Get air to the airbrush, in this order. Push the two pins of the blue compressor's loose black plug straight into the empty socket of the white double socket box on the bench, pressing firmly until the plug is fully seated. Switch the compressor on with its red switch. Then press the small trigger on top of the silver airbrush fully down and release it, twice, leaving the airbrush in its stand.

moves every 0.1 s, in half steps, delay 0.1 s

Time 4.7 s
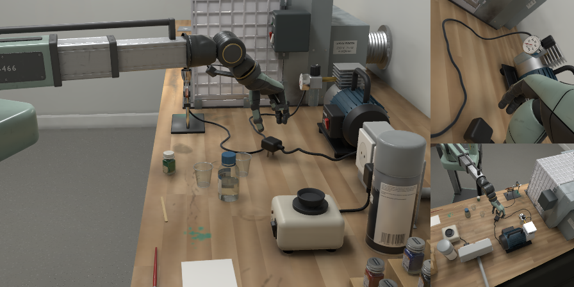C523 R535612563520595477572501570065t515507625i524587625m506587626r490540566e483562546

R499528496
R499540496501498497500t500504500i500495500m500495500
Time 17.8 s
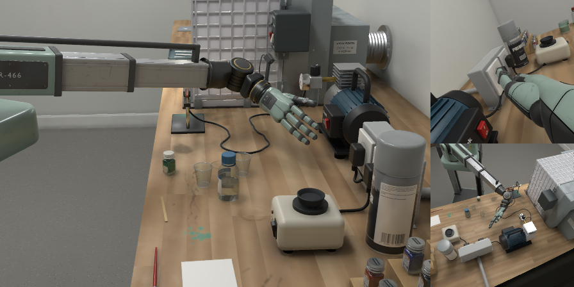C523 R561612564585553503504500400027t559602574i526640601m505648607r482640602e493584578

Rt491471514i491430527m500413507r504431512
Rt479458510i495422516m502406470r507406479
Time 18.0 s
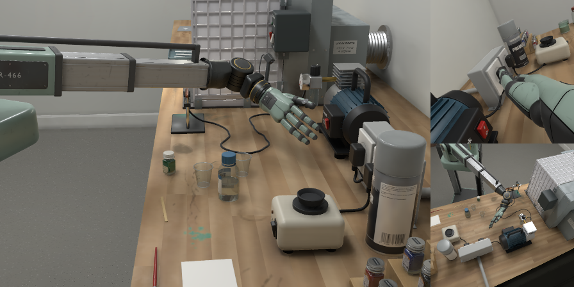C523 R561612564585553503504500400020t556600578i523630610m504640614r483635606e493584578

Rt470456498i499441502m502434453r506425454
Rt476468494i500471496r504467452
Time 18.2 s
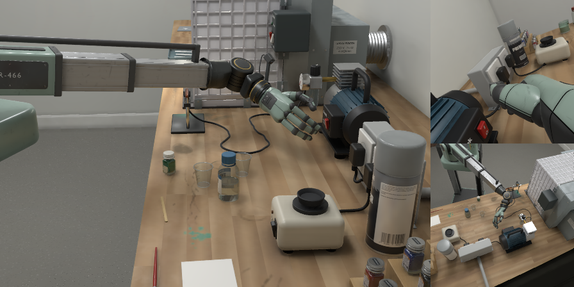C523 R561612564585553503504500400000t547577588i517578629m504567615r486573616e493584578

Rt485481496r501495476
Rt494495497r500500492
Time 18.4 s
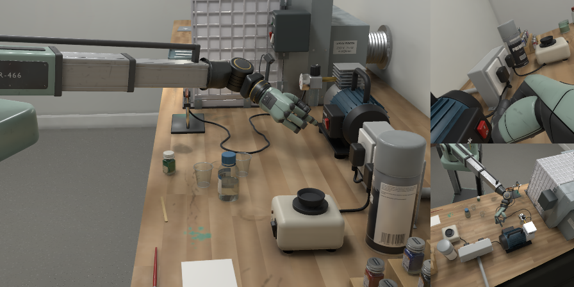C523 R561612564585553503504500400000t530552584i517552626m506544581r490540575e493584579

R501498497t498498499m500500496r500500497
R504498499t498499498i500498500
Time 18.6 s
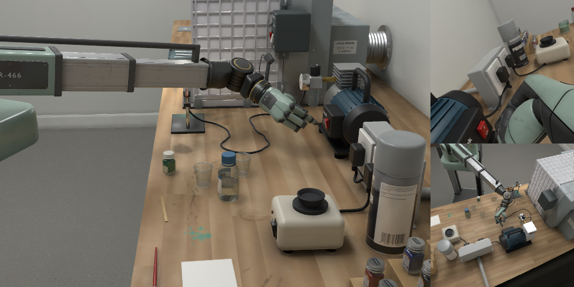C523 R561612564585553503504500400000t523546582i517550625m506543578r490540567e493584578

R510498499
R516498499
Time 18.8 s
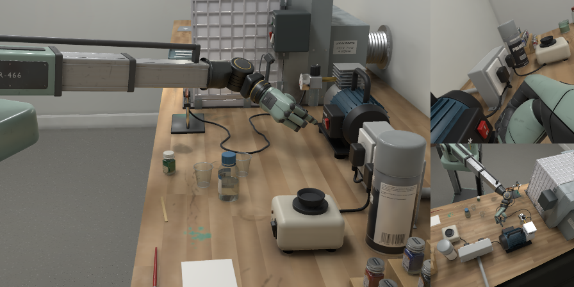C523 R562611564585553503504500400000t522545581i517549625m506543575r490540566e493584579

R523496498502498499500
R525496498
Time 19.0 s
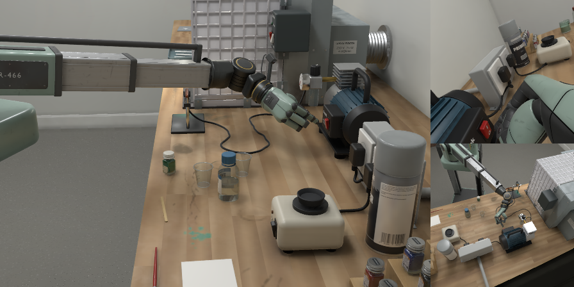C523 R563611564585553503504500400000t521544581i517547624m506543575r490540566e494584579

R523494498
R521494499
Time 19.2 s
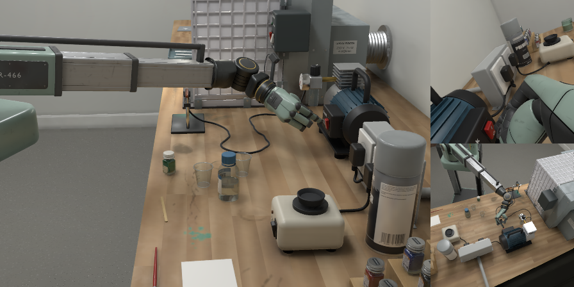C523 R566611564585553504504500400000t521544580i517547624m506543575r490540566e497584578

R517492500
R515492499
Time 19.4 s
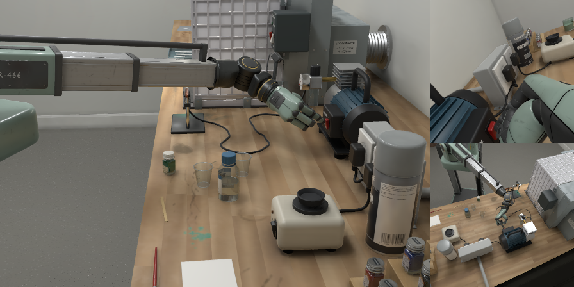C523 R566611564585553504504500400000t521544580i517547624m506543575r490540566e498583578

R515494499
R510498499
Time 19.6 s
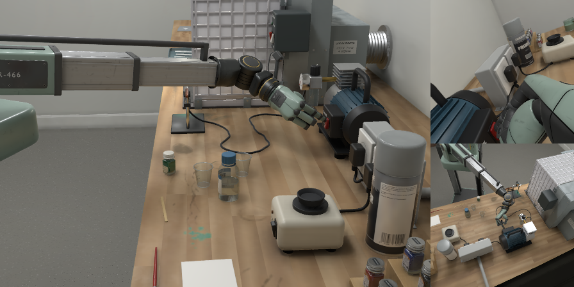C523 R567610564585553504504500400000t521544580i517546624m506543575r490540566e499583579

Ri500502501
hold
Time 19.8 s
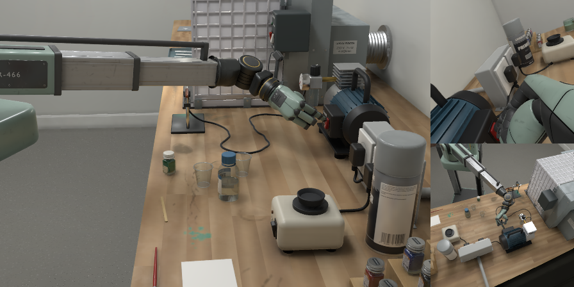C523 R567610564585553504504500400000t521544580i517546624m506543575r490540566e499583578

Ri500503501
hold
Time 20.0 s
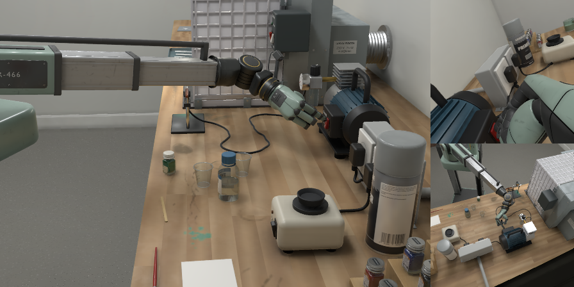C523 R567610564585553504504500400000t521544580i517547624m506543575r490540566e499583578

hold
hold
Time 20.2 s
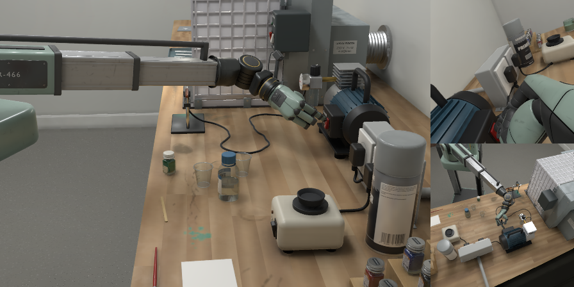C523 R567610564585553504504500400000t521544580i517547624m506543575r490540566e499583578

hold
R504500499
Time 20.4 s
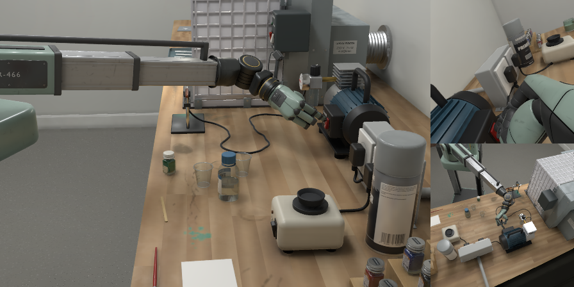C523 R567610564585553504504500400000t521544580i517547624m506543575r490540566e499583578

R496498499
R479494501498498501500
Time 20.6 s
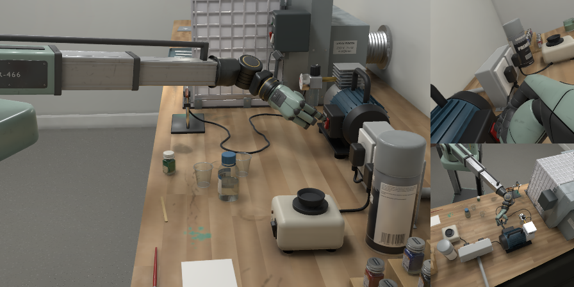C523 R567610564585553504504500400000t521544580i518547624m506543575r490540566e499583578

R461488505495494504500i499502501
R443478513490488508500i499500500
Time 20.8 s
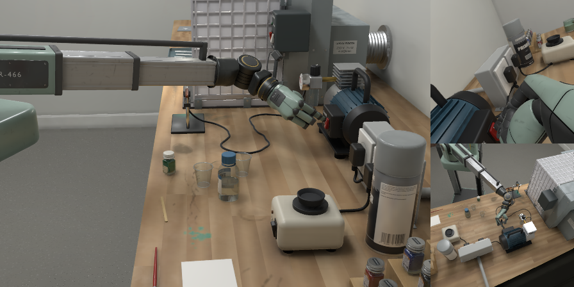C523 R566610564585553504505500400000t521544580i517549625m506543575r490540566e498582578

R435470520485480512500i500499500
R430466531480474515500
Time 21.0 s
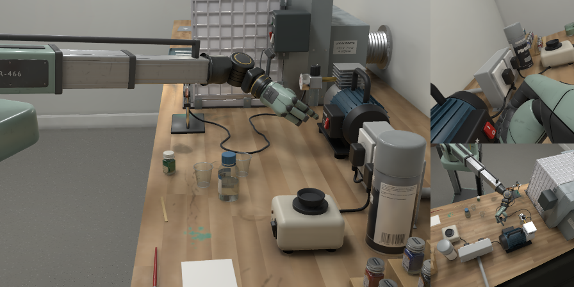C523 R561608565583555506509497400000t521544580i517549625m506543575r490540566e493581579

R430462537476468517500
R430458543474466517500
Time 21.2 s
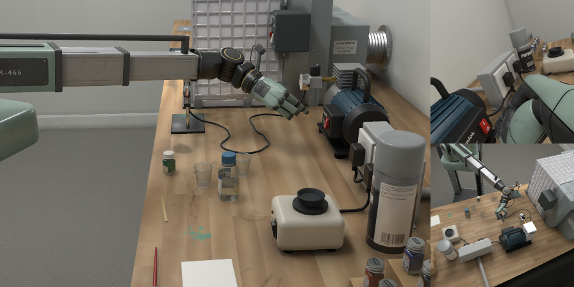C523 R555605568580560508517491402000t521544580i517548625m506543575r490540566e487578579

R432458543473466520500
R429458546473466520500
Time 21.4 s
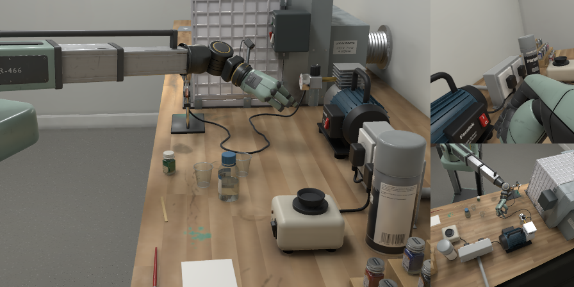C523 R548602572576565512527485405000t521544580i517548625m506543575r490540566e480575579

R428460548473466520500
R421464553473464520500
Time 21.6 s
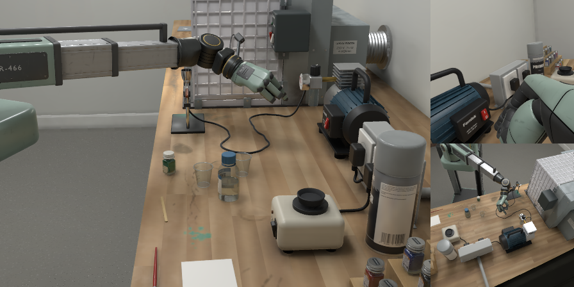C523 R540598578569571514540478411000t521544580i517548625m506543575r490540566e471569581

R414468557473464520500
R405474563473464520500
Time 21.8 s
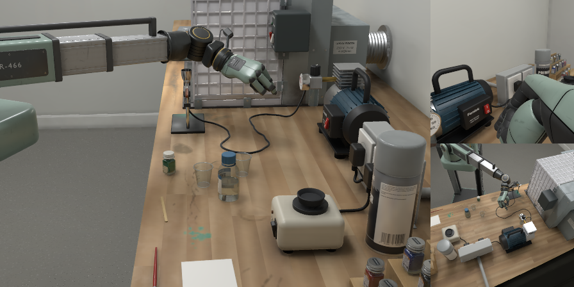C523 R535596582564575514548475416000t521544580i517548625m506543575r490540566e468567581

R398478567473466520500
R395478570473466520500
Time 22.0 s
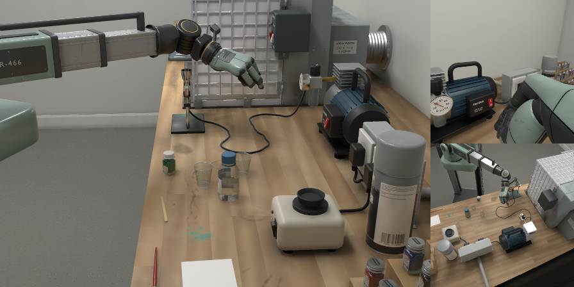C523 R527594587558580514558471424000t521544580i517548625m506543575r490540566e460563583

R396480572473466520500
R395480570473464520500
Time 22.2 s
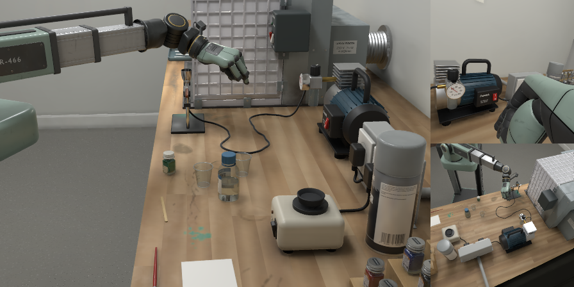C523 R517592594552584513567469433000t521545580i517548625m506543575r490540566e453561586

R396480572475464519500
R395480570475466519500
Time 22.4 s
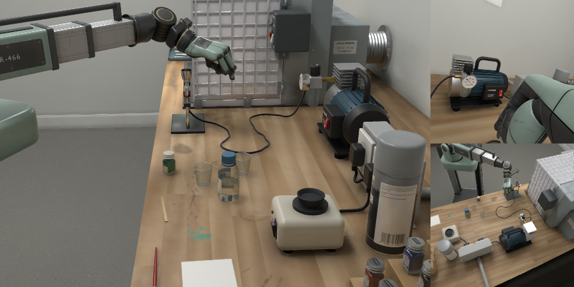C523 R506591601544589510578468446000t521545580i517548625m506543575r490540566e442556591

R396482572476466521500
R401490568475468519500
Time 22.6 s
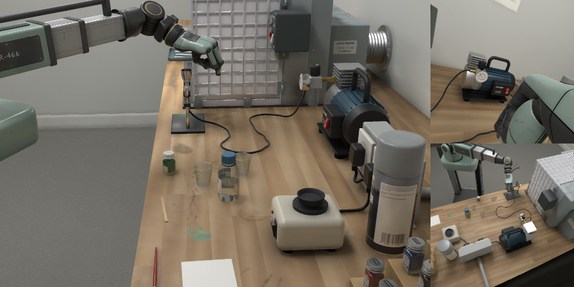C523 R499590606540591508583468453000t521545580i517548625m506543575r490540566e438555593

R410498563477470519500
R425508552482476515500
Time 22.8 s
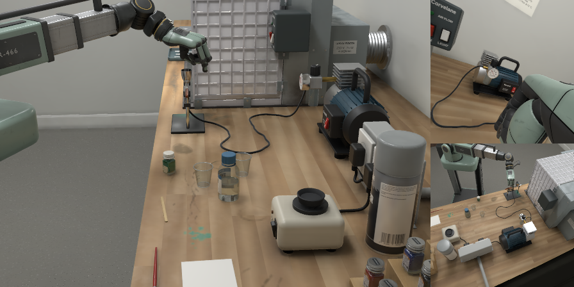C523 R490589612534594505588470464000t521545580i517548625m506543575r490540566e432552596

R440512540486480513500
R459514527491486510500
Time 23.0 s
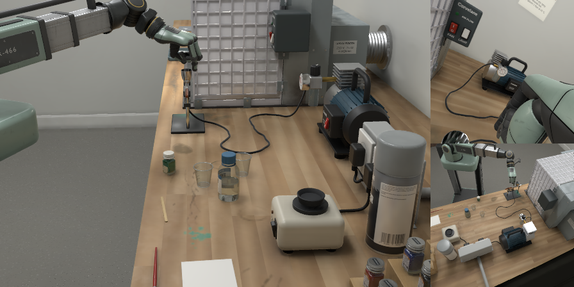C523 R482590618529596501593473474000t521545580i517548625m506543575r490540566e425551601

R474512516494492506500
hold
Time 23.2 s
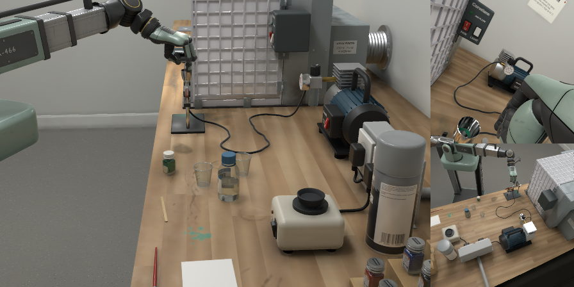C523 R479592620527596499594474477000t521545580i517548625m506543575r490540566e424552602

R496502501
hold
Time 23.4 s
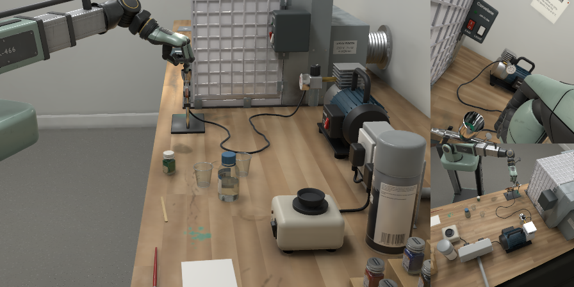C523 R478592620526597499594474478000t521545580i517548625m506543575r490540566e423552603

hold
R501504497
R503510497
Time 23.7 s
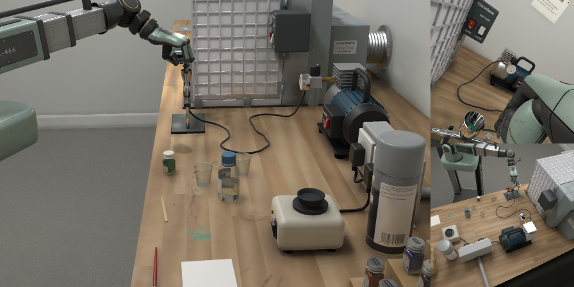C523 R478592620526597499594474478000t521545580i517548625m506543575r490540566e423552603

R504518499
R504524499
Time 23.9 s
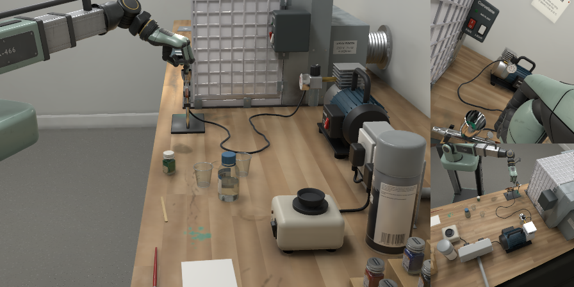C523 R478593620526597499594474478000t521545580i517548625m506543575r490540566e423553603

R501526497
R501524497
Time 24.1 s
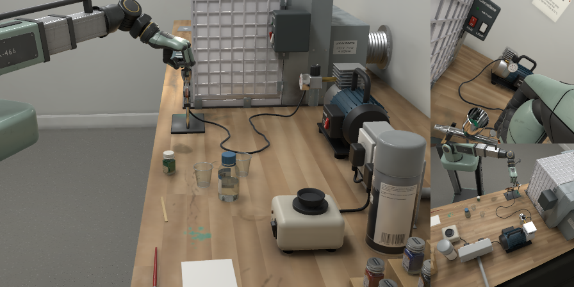C523 R479596620526597499594474478000t521545580i517548625m506543575r490540566e424554603

R501520497
R501518497
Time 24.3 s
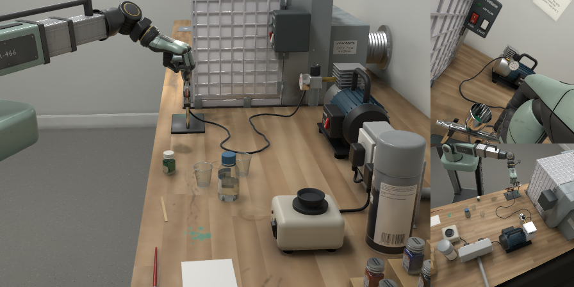C523 R479598620526597499594474478000t521545580i517549625m506543575r490540566e424556603

R501518497i500499500
R501518497
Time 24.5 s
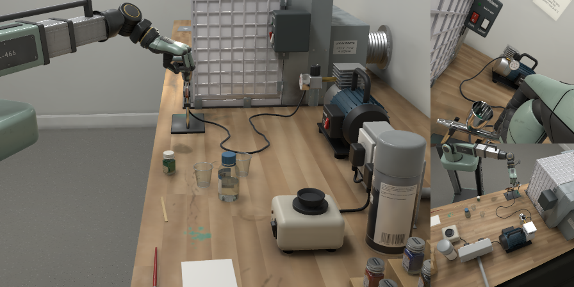C523 R479598620527596499594474478000t521545580i517549625m506543575r490540566e424557603

hold
hold
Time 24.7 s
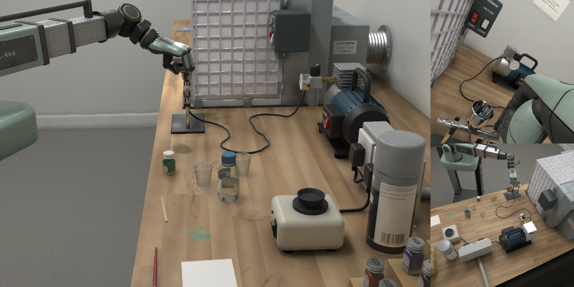C523 R479599620527596499594473478000t521544580i517548625m506543575r490540566e423558603

R501510497
R501502497
R501490497
R501480497
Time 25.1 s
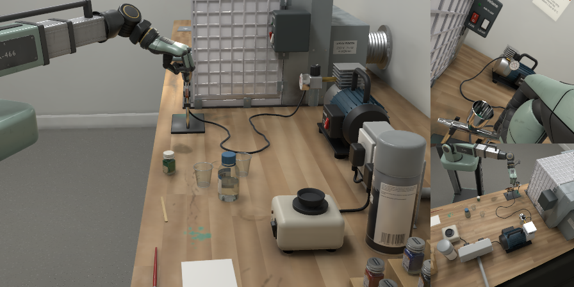C523 R479598620527596499594474478000t521544580i517548625m506543575r490540566e423558603

R501478497
R501482497
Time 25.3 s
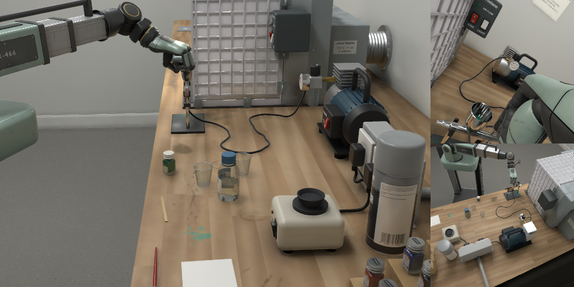C523 R479597620526596499594474478000t521544580i517547624m506543575r490540566e423557603

R501490496
R501502496
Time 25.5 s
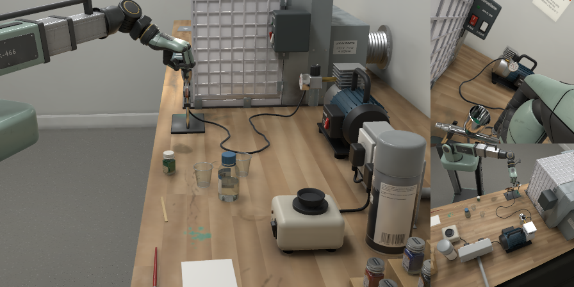C523 R479596620526597499594474478000t521544580i517547624m506543575r490540566e424555603

R501510497
R501516497
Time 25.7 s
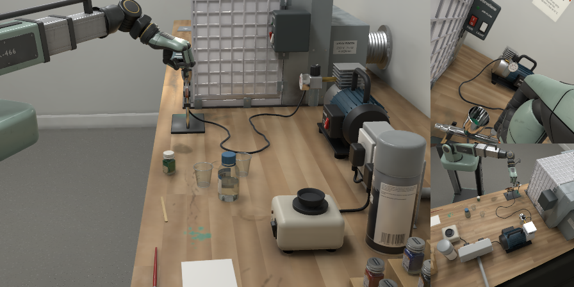C523 R479596620526597499594474478000t521544580i517547624m506543575r490540566e424555603

R501518497
R501518497
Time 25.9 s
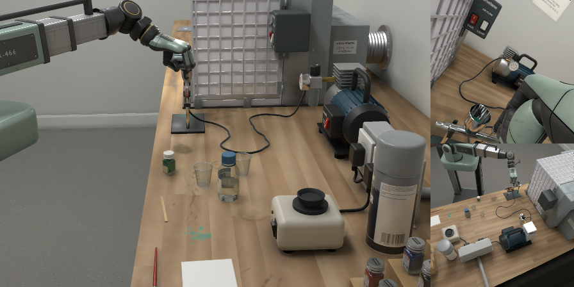C523 R479597620526597499594474478000t521544580i517547624m506543575r490540566e424557603

R501516497
R501516497
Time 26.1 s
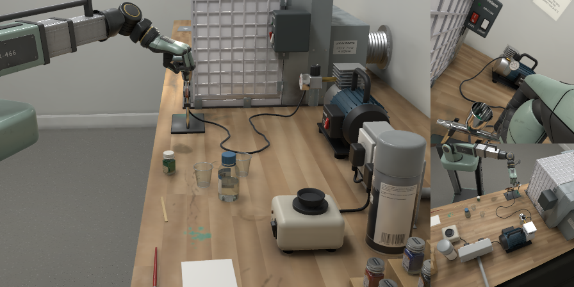C523 R479598620526596499594474478000t521544580i517547624m506543575r490540566e424557603

R501514497i500501500
hold
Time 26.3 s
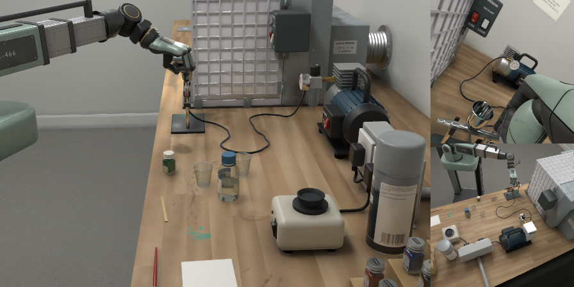C523 R479598620527596499594474478000t521544580i517547624m506543575r490540566e424558603

R501514497i499502501
hold
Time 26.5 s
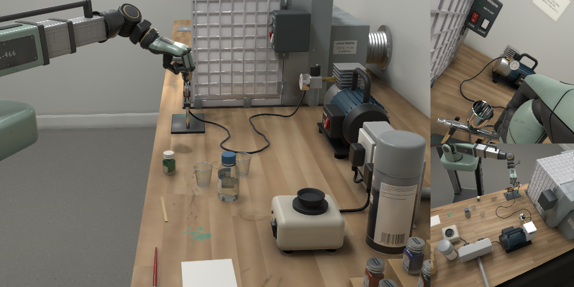C523 R479599620527596499594474478000t521544580i517547624m506543575r490540566e423558603

hold
R501508497i499502501
R503500497
R502484495
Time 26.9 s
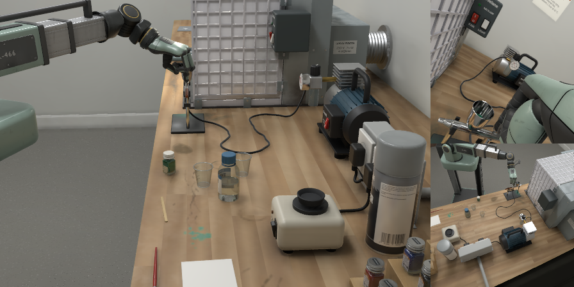C523 R478598620527596499594474478000t521544580i517548625m506543575r490540566e423558603

R502466495
R501440491i500501500
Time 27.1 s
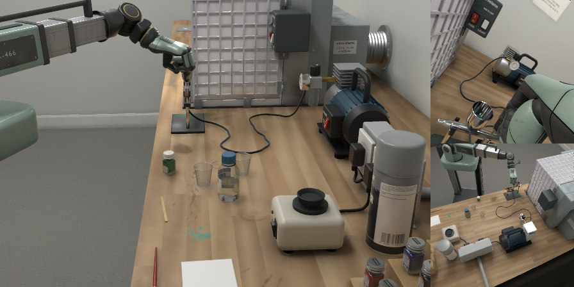C523 R479598620527596499594474478000t521544580i517548625m506543575r490540566e423557603

R502418487i500499500
R502402480
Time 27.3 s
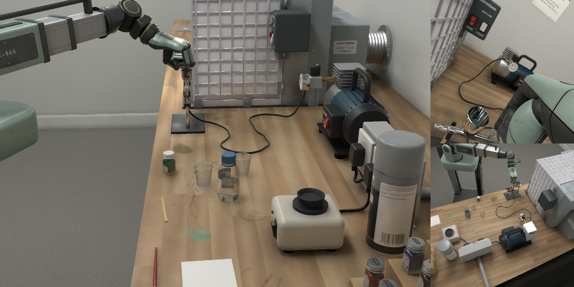C523 R479594620526597499594474478000t521544580i517549625m506543575r490540566e424554603

R501400478i500498500
R500416483i500499500
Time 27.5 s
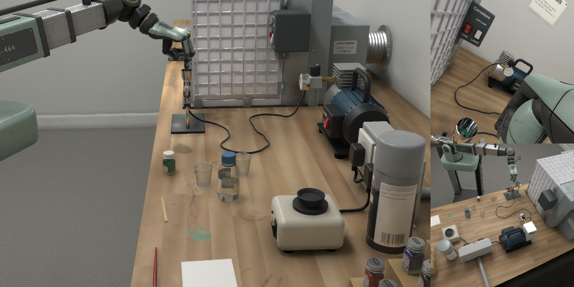C523 R479584618526597499594475478000t521545580i517549625m506543575r490540566e424543601

R502440487
R501466491
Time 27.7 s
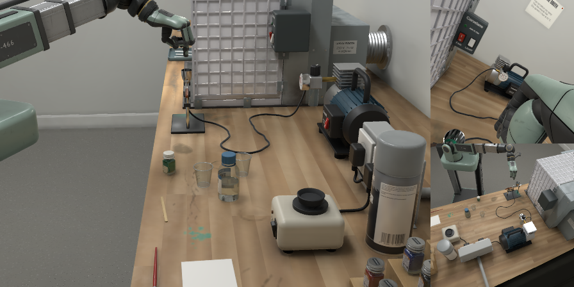C523 R479576617526597499594475478000t521544580i517547624m506543575r490540566e424538600

hold
hold
